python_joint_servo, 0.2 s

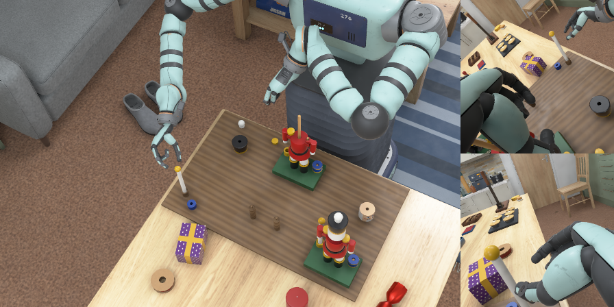R joints 25 64 -41 95 -1 -11 146, 571 -300 139, 45 79 -43, 87 -49 0, 17, tips 13 18 104, 13 60 105, 6 36 62. L joints 88 19 -73 130 94 -130 164, 308 -95 264, -2 -17 -99, -99 14 0, 24, tips 13 -14 90, 13 -65 91, 5 -37 62. Torso joints 288. Base. Camera 1243 452 1755, -41 -32 -85, -50 86 -9
right.servo_j([0.436, 1.112, -0.722, 1.651, -0.025, -0.184, 2.551])
right.gripper.move(0.017)
right.move_thumb(0.013, 0.018, 0.104)
right.move_index(0.013, 0.060, 0.105)
right.move_middle(0.006, 0.036, 0.062)
left.servo_j([1.540, 0.337, -1.270, 2.277, 1.641, -2.262, 2.870])
left.gripper.move(0.024)
left.move_thumb(0.013, -0.014, 0.090)
left.move_index(0.013, -0.065, 0.091)
left.move_middle(0.005, -0.037, 0.062)
torso.move(0.288)
base.move(0.000, 0.000, 0.000)

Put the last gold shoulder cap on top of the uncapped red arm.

right.servo_j([0.424, 1.082, -0.705, 1.631, -0.036, -0.183, 2.540])
right.move_middle(0.005, 0.036, 0.062)
left.servo_j([1.420, 0.303, -1.345, 2.253, 1.479, -2.247, 2.831])
left.move_thumb(0.013, -0.014, 0.091)
